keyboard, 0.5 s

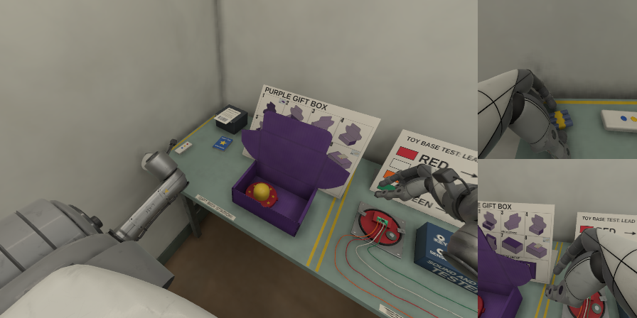R 350 421 310, -44 82 36, 63 0 78, 10, tips 15 32 135, 16 69 135, 7 47 80, -10 44 71. L -311 651 609, 16 82 54, 96 0 -29, 26, tips 15 -21 122, 17 -79 123, 7 -47 80, -11 -43 71. Base. Head 33 46. Camera 659, 0 72 70, 100 0 0

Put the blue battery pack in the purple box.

L> f3 w1 x13 thumb 1 -5 0 index 1 6 0
